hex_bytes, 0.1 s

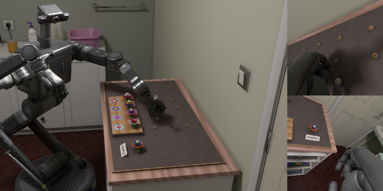R -361 632 1269, 0 100 0, 89 0 -45, 14, tips 17 27 106, 18 67 108, 6 43 74, -10 40 66, -21 39 60. L 87 861 1536, 0 100 0, -78 0 -62, 12, tips 17 -28 107, 18 -66 108, 7 -43 74, -10 -40 66, -21 -39 59. Base. Camera 893, 1 43 90, 100 -2 0

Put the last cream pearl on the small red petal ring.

800800800800800800DB98008008008008008008008008008008008008008008007F17ED849800800800DD8800800800800800800800800800800800800800800800800800800
